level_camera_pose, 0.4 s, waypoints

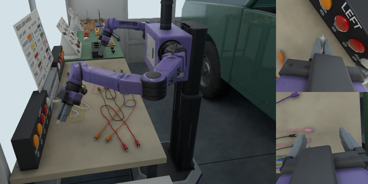R -270 506 1601, -42 91 -8, -18 0 98, 94. L -321 542 809, -36 83 -43, -81 -5 59, 12. Base. Camera 626, 0 46 89, 100 0 0
R432627650458591492482500598094 L420636452464583457419495559012 B500500500

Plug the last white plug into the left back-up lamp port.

R432626650 L417635475448583477458499591000
